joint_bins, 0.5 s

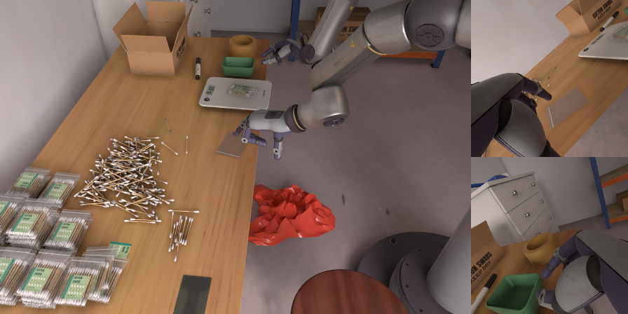R joints 39 85 69 11 -56 52, 573 -611 58, 87 -5 -49, -6 -100 0, 0, tips 17 35 136, 24 67 138, 6 37 98, -11 30 88. L joints -31 103 53 45 -29 -48, 596 -174 43, 25 -9 -96, -91 32 -27, 71, tips 17 12 136, 28 -114 137, 5 -36 99, -11 -31 88. Camera 593 577 695, 6 -73 -68, -100 -6 -1

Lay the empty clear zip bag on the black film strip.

128 128 127 128 129 128 2 128 128 128 128 128 128 128 128 128 128 128 128 130 137 114 133 133 122 173 128 128 128 128 128 128 128 128 128 128 128 128
